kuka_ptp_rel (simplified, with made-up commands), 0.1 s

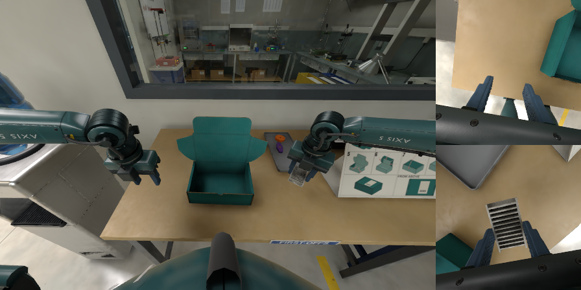R joints 105 56 -116 110 -92 75 -92, 447 -274 123, 9 -6 -99, -58 -82 0, 47. L joints 120 57 -124 129 -90 72 -111, 375 223 162, 14 1 -99, 0 -100 -1, 50. Torso joints 449. Base. Head 2 40. Camera 114 2 527, 77 2 -64, 3 -100 0

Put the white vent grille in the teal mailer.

R: PTP_REL {A1 -0.67, A2 -2.91, A3 0.91, A4 0.06, A5 0.00, A6 -0.30, A7 -0.60}
R: GRIP(40.6)
